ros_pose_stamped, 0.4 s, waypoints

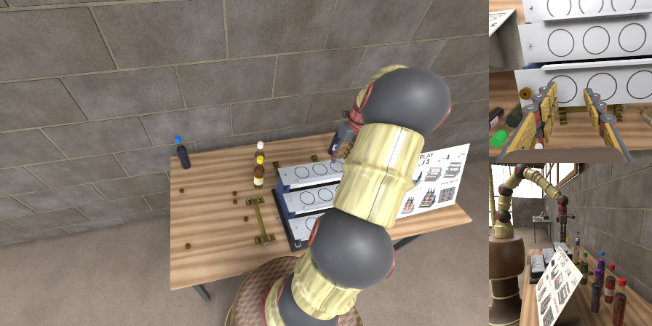R 363 -496 1023, -1 -1 -100, 34 94 -1, 42. Base. Camera 41 148 1720, 55 -31 -77, -50 -87 0
pose: {position: {x: 0.3631, y: -0.4959, z: 1.0227}, orientation: {x: -0.171, y: -0.985, z: 0.007, w: 0.003}}
gripper: {position: 0.0418}
base: {forward: 0.0000, left: 0.0000, turn_left: 0.000}

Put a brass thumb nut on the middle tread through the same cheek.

pose: {position: {x: 0.3756, y: -0.4191, z: 1.0205}, orientation: {x: 0.138, y: -0.990, z: 0.000, w: 0.003}}
